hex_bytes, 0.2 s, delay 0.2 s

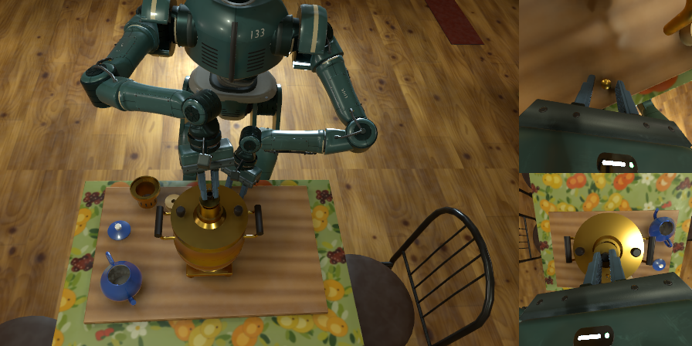R -38 823 577, 10 94 -33, -96 -1 -30, 15. L 25 1116 780, -17 95 -24, -84 -1 54, 38. Base. Camera 1152, 7 79 61, 100 -9 0

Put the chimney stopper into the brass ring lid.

800800800800800800FFF800800800800800800A82800800800
